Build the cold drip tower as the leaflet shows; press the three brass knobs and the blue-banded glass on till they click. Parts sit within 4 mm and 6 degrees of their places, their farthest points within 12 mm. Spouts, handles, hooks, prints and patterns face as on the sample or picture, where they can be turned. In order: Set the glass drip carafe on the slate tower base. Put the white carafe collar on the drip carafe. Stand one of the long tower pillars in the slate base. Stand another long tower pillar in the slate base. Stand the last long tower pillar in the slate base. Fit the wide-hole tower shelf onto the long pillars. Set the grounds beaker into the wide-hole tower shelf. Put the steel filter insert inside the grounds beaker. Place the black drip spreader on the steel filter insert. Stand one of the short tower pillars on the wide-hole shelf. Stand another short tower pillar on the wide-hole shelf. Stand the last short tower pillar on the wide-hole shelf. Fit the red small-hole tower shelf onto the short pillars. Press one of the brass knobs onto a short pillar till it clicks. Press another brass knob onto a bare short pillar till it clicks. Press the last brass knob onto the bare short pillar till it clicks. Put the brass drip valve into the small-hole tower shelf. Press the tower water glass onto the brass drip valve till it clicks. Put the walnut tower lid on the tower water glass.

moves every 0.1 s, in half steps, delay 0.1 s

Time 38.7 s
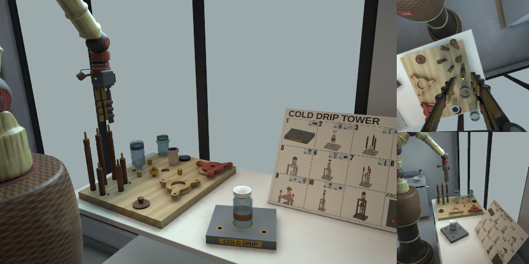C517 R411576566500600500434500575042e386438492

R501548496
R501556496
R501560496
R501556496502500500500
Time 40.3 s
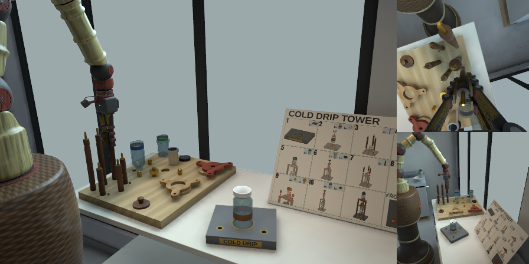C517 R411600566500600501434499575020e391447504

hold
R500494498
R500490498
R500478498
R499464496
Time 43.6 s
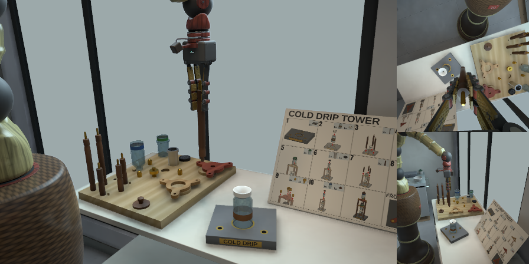C517 R505551488499600500434499575020e416434459

R583514435
R583518435
R583522435
R582526437
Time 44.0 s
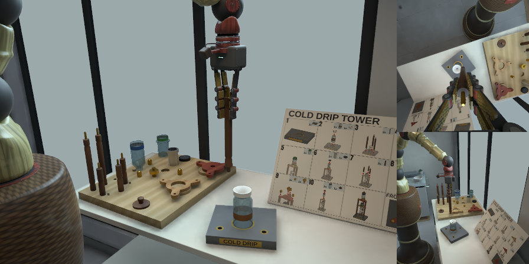C517 R523555474499600500434499575020e430441456

R575530443
R567536450
R552548461
R535560471
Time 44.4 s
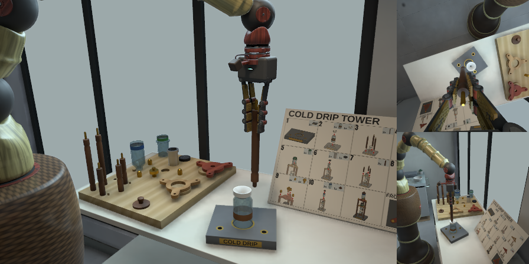C517 R539566462499600500434499575020e443450453

R520572484
R508580492
R500584498
R498578500
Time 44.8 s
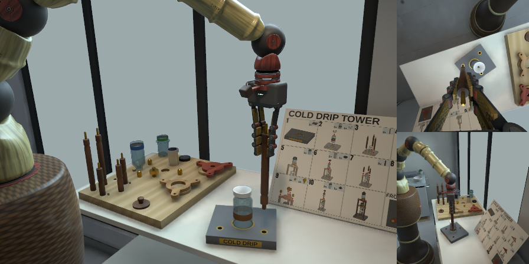C517 R542581461499600500434500575020e451458452

R496560501
R498540501
R496520499
R496508499
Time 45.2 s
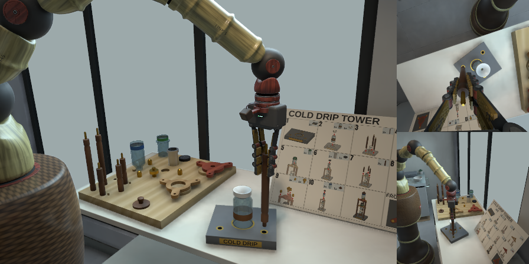C517 R542592461500600500434500575020e454463453

hold
hold
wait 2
R496496501
R493496503
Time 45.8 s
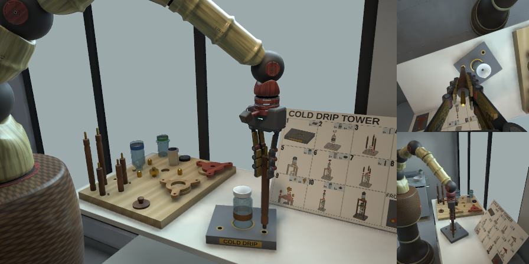C517 R542592461500600500434500575020e454463453

hold
hold
R498494501
hold
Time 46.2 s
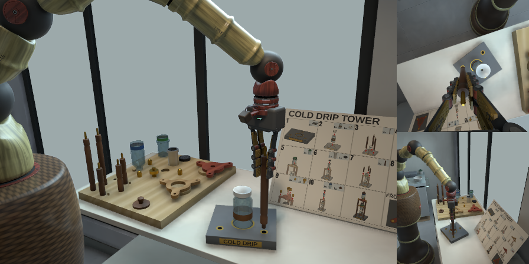C517 R541592461500600500434500575020e454463453

hold
R496502499
R496508499
R496512499
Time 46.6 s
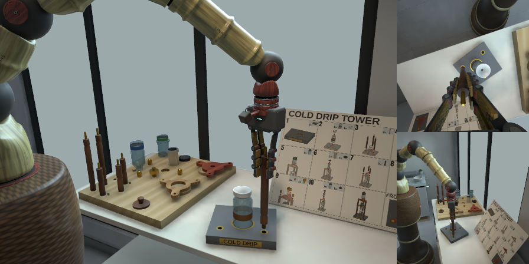C517 R541593461500600500434500575020e455464453

R498512500
R498514500
R496512499
R496512499502500499500
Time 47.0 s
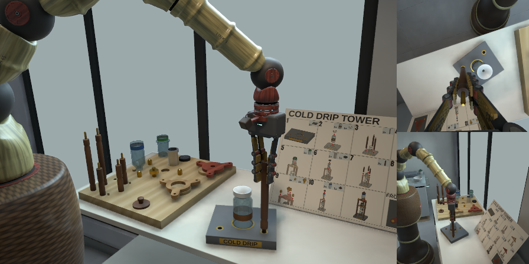C517 R541596461500600500434500575020e456465453

R496516499
R496520501500500500500
R496520501
R496520501
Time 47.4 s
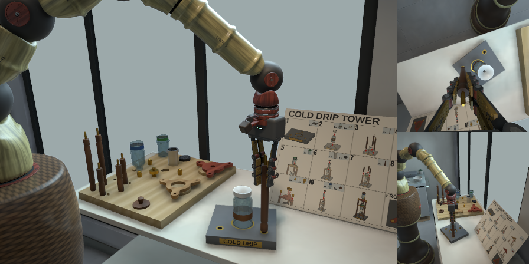C517 R541599461500600500434500575020e457467453

R494518499
R494514499
hold
R494506501
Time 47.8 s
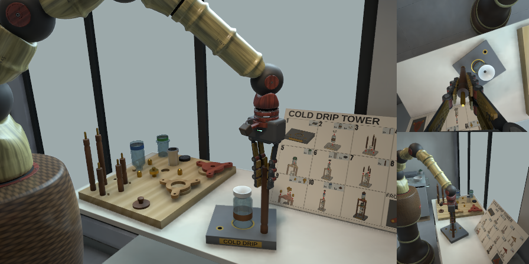C517 R542600461500600500434500575020e458468453

R494498501
hold
hold
R492496498500500500516
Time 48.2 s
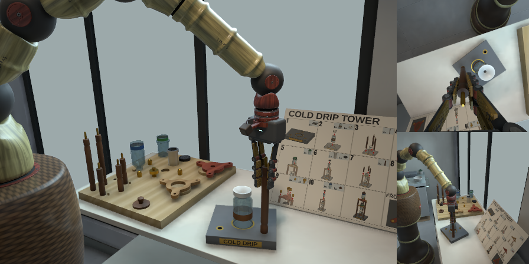C517 R542600461500600500434500575020e457467453

hold
hold
R496496501
hold
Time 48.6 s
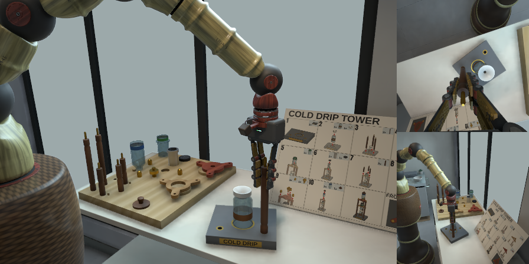C517 R541600461500600500434500575024e457467453

hold
R498496500
hold
hold
R498492501
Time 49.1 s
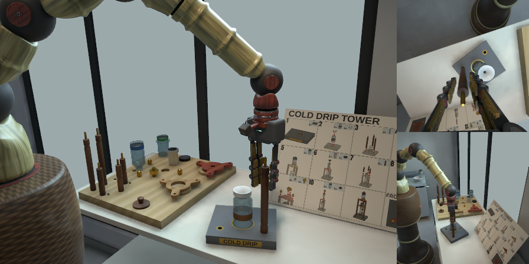C517 R541600461500600500434500575036e457467453

R496484501
R496470499
R498452500
R498434500
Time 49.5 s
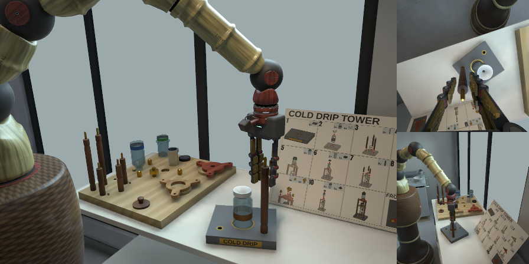C517 R541594461500600500434500575036e455464453

R493422503
R491418504
R481426510500500500506
R467438519
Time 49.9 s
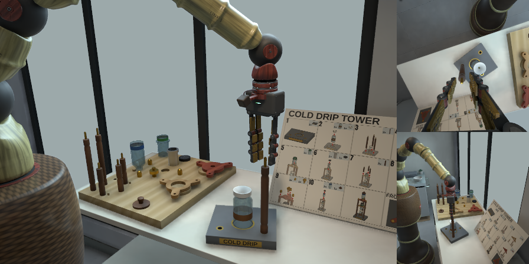C517 R539578462501600500434500575036e448456453

R452450530
R435464540
R423476548
R414484554
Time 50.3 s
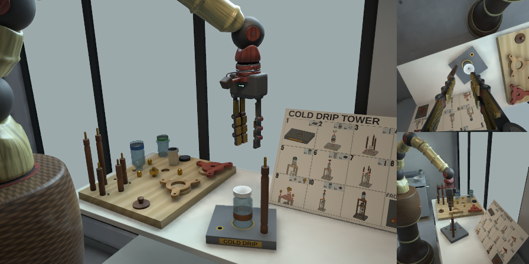C517 R524570472501600500434501575042e437447456

R409488557
R409490557
R409492557
R409494557
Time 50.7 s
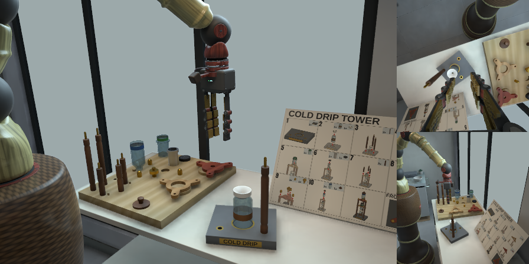C517 R507569483501600500434501575042e423439460

R408494559
R408496559501500502500
R410496559
R410496559
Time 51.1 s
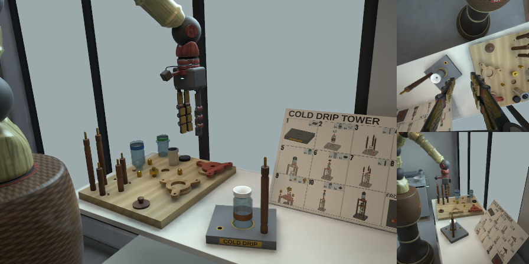C517 R488569496501600500434501575042e411435463

R410496559
R408496559
R410498559
R410498559
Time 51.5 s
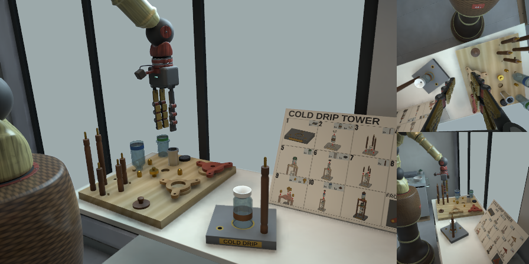C517 R466568511501600500434501575042e401432465

R411498557
R411498557
R411498557
R412498560
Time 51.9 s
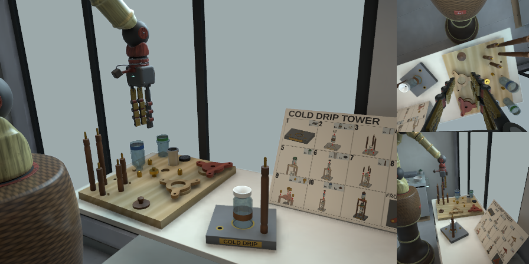C517 R449569523501600500434501575042e392430467

R412500560
R413500558
R413500558
R412500560
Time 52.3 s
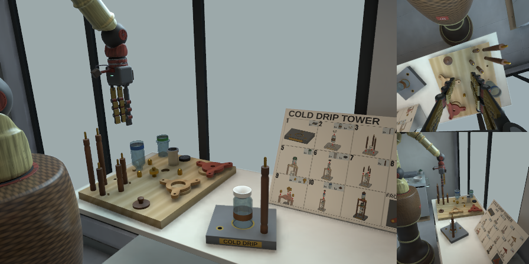C517 R429569536501600500434501575042e387430470

R415500558
R417502557
R422506554
R434510546
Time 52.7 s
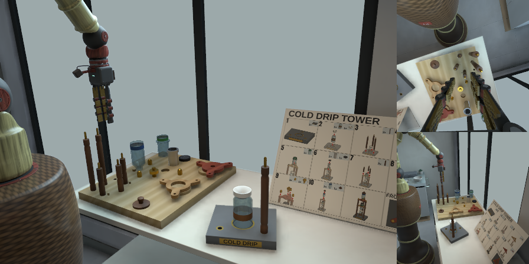C517 R411571549501600500434501575042e383431476

R451510534
R468510523
R481508512
R491504502501500502500
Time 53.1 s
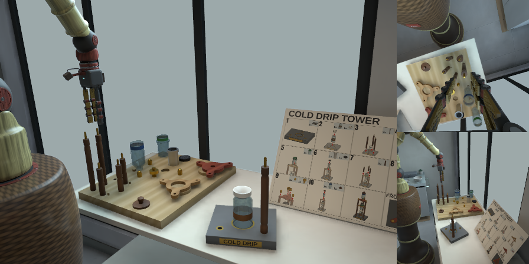C517 R403574555501600500434500575042e381433481

R496502499
hold
hold
R500496498
hold
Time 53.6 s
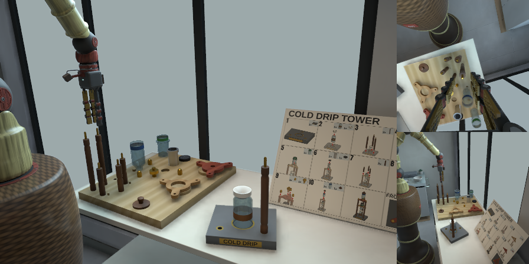C517 R403574555500600500434500575042e381433481

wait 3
R501496494
hold
R501498494
hold
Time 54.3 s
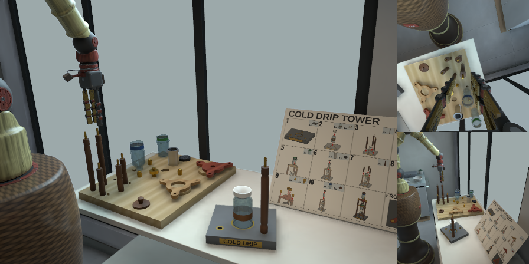C517 R403574555500600500434500575042e381433481

hold
R500502498
R500510498
R501524496
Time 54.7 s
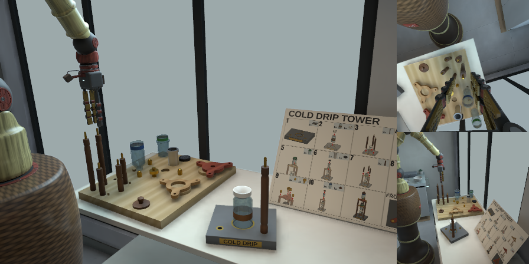C517 R403576555500600500434500575042e382433482

R499538496
R499550498
R500556498
R501558496
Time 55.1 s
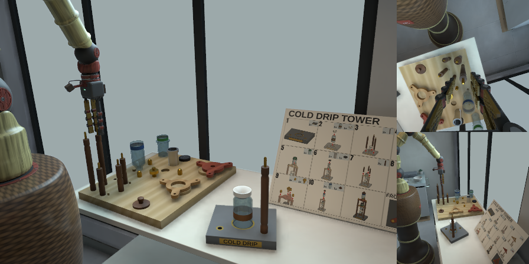C517 R403587555500600500434500575042e384438489

R499556496
R499546496
R499534496500500500471
R499522496
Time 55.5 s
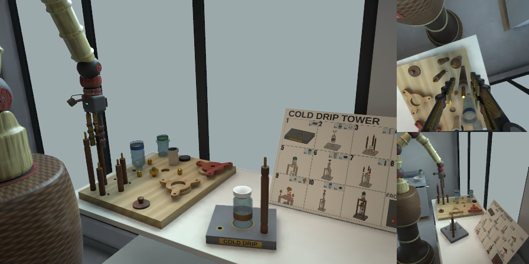C517 R403598555500600500434500575042e386443496

R500514498
R500504498
hold
hold
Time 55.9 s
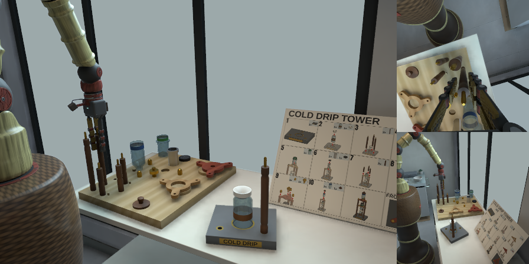C517 R403600555500600500434500575023e386444498

R500496498502500500487
R500498498
hold
hold
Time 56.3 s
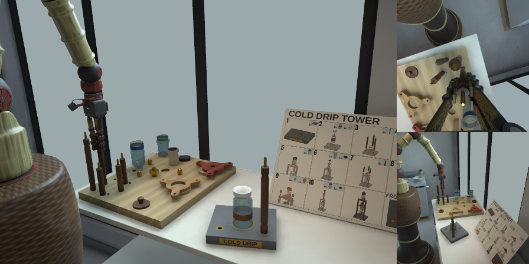C517 R403600555500600500434499575020e386444497

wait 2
R499494496
R499490496
R500478498
R500466498
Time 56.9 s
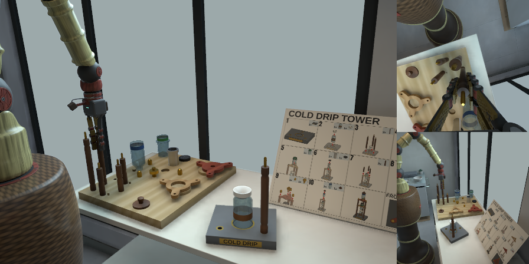C517 R403598555500600501434499575020e386443496

R499446496
R499428496
R503412495
R512404493498500500500
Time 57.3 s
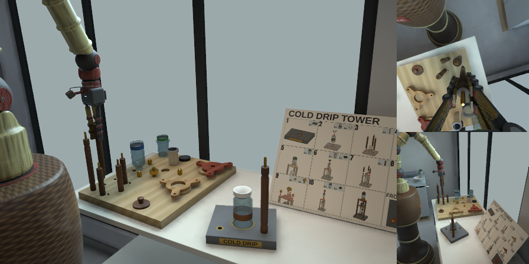C517 R404581554500600501434499575020e383436486

R523404489
R535410481
R551422473
R567436466
